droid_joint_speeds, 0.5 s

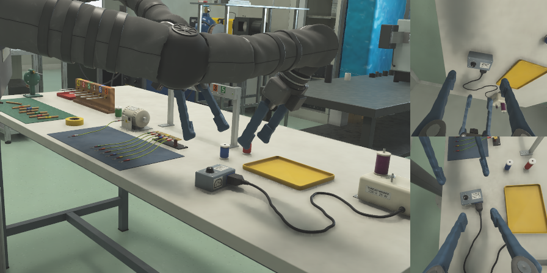R joints 76 21 -68 52 -121 117 -131, 631 -118 137, -25 42 -87, 86 51 0, 60. L joints 103 26 -117 106 -110 45 -165, 545 -22 134, 26 -42 -87, 85 53 0, 112. Camera 190 -1086 418, 30 92 -26, 95 -30 5

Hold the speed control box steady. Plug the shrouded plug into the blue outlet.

[-0.03, -0.01, 0.07, 0.00, -0.08, 0.04, -0.02, 0.52, 0.00, 0.00, 0.00, 0.00, 0.00, 0.00, 0.00, 0.10]
